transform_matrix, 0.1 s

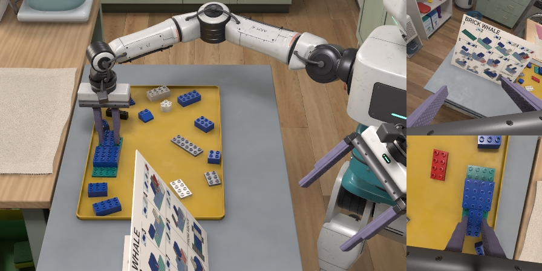R 279 -745 33, 0 0 -100, 46 -89 0, 31. L 541 -53 323, 38 -53 -76, -51 -81 30, 128. Base. Camera 1401 172 1185, -68 -38 -62, -49 87 1
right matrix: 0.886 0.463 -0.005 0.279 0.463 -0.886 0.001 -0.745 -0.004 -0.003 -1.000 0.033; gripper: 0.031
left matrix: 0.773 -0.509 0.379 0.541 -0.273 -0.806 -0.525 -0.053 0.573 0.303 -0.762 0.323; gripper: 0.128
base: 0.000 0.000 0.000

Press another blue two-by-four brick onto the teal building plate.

right matrix: 0.886 0.464 -0.004 0.279 0.464 -0.886 0.002 -0.745 -0.003 -0.003 -1.000 0.026; gripper: 0.000
left matrix: 0.773 -0.509 0.379 0.541 -0.273 -0.806 -0.525 -0.053 0.573 0.302 -0.762 0.323
